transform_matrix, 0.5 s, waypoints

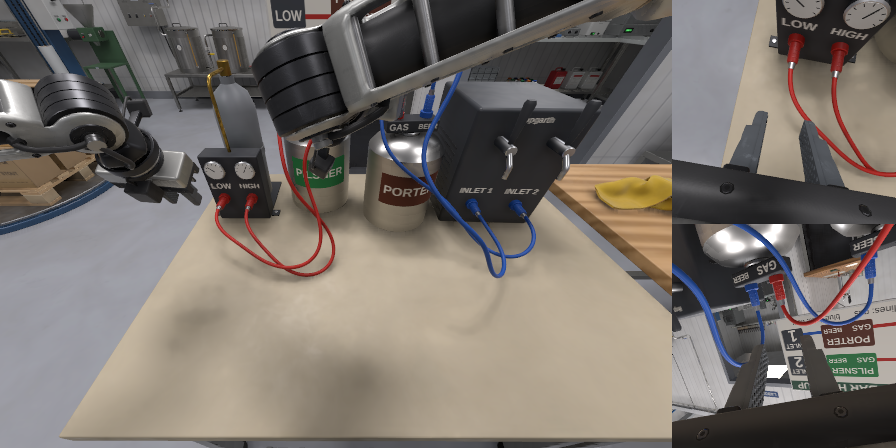R 515 -54 361, 90 -39 -20, 40 92 1, 32. L 494 290 183, 50 9 -86, 0 -100 -10, 32. Base. Head 1 42. Camera 123 1 449, 75 1 -67, 1 -100 0
right matrix: -0.179 0.399 0.899 0.515 0.085 0.917 -0.390 -0.054 -0.980 0.007 -0.198 0.361; gripper: 0.032
left matrix: 0.869 0.003 0.495 0.494 -0.046 -0.995 0.088 0.290 0.493 -0.099 -0.864 0.183; gripper: 0.032
base: 0.000 0.000 0.000
head: 0.011 0.729

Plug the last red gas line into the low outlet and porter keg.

right matrix: -0.184 0.400 0.898 0.510 0.086 0.916 -0.391 -0.052 -0.979 0.005 -0.203 0.362
left matrix: 0.871 0.002 0.491 0.491 -0.047 -0.995 0.087 0.290 0.489 -0.099 -0.867 0.184
head: 0.009 0.728
